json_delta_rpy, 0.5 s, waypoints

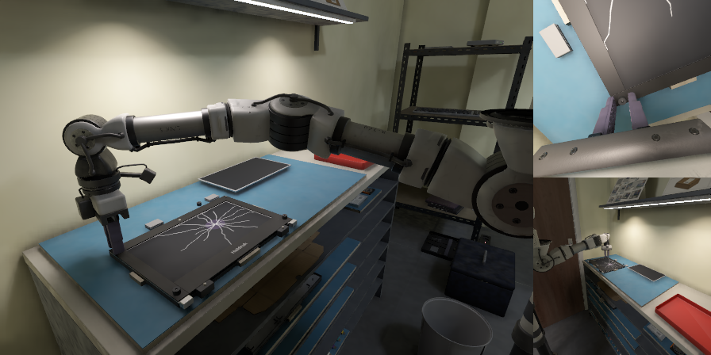R 870 248 42, 0 0 -100, -96 28 0, 21. Base. Camera 337 512 376, 50 -79 -36, -85 -53 -2

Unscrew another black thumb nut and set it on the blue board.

{"arm": {"rotation": {"roll": 0.0, "pitch": 0.0, "yaw": 9.3}, "grip": 0.00}}
